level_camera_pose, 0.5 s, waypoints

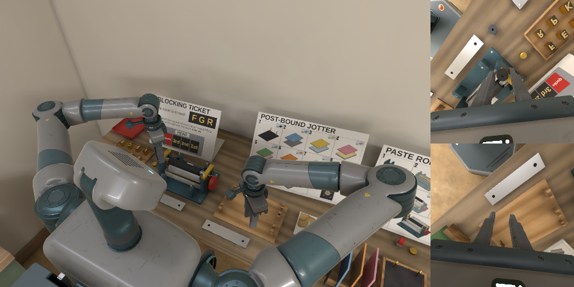R 106 907 572, 0 100 0, -30 0 95, 34. L -249 874 855, 0 100 0, -42 0 91, 36. Base. Camera 992, -1 68 73, 100 2 0
R527727393500600500470500595034 L438718464500600500458500591036 B500500500

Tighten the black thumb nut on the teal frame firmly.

L438718464500600500400500492035
